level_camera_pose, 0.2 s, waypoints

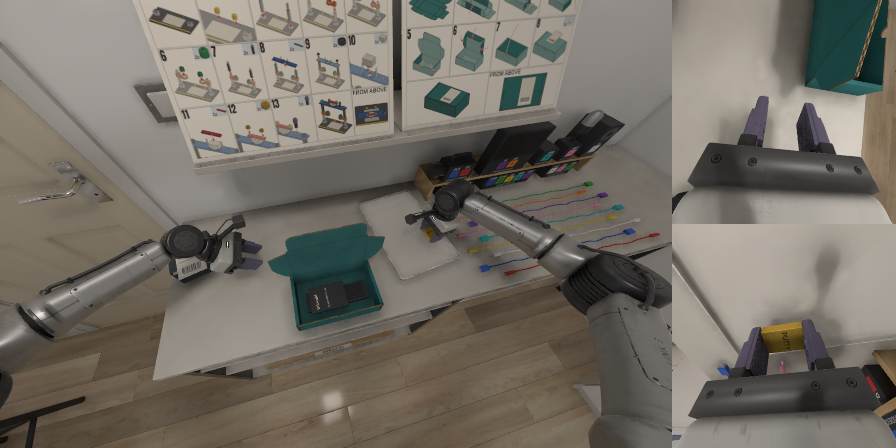R 313 612 411, -1 100 0, -36 0 93, 43. L -221 548 286, 69 71 17, 24 0 -97, 38. Base. Head -14 54. Camera 670, 0 81 59, 100 0 0
R578653353499600500464500593043 L445637322569571517524500403038 B500500500 E500500

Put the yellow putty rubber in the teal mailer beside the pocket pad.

R578649353499600500464500593039
